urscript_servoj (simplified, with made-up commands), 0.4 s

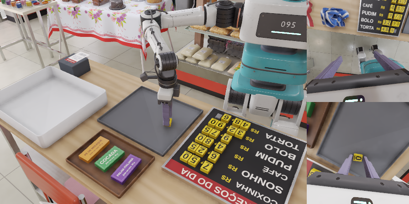R joints 85 69 -92 104 87 -85 117, 433 -368 883, 0 -1 -100, -99 -14 0, 44. L joints 130 45 -82 122 -45 103 -95, 266 158 1159, 0 0 -100, 0 -100 0, 128. Torso joints 358. Base. Camera 1171 -112 1573, -73 -31 -61, -36 93 -5
right: servoj([1.4891, 1.2057, -1.6002, 1.8231, 1.5119, -1.4817, 2.0490])
right: rq_move(167)
left: servoj([2.2718, 0.7780, -1.4285, 2.1309, -0.7904, 1.7990, -1.6557])
left: rq_move(0)
set_torso([0.358])
set_base([0.000, 0.000, 0.0000])

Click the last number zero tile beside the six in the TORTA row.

right: servoj([1.4737, 1.2019, -1.6220, 1.8184, 1.4977, -1.4464, 2.0507])
left: servoj([2.2709, 0.7787, -1.4290, 2.1322, -0.7912, 1.7981, -1.6554])
set_base([0.000, 0.000, 0.0002])
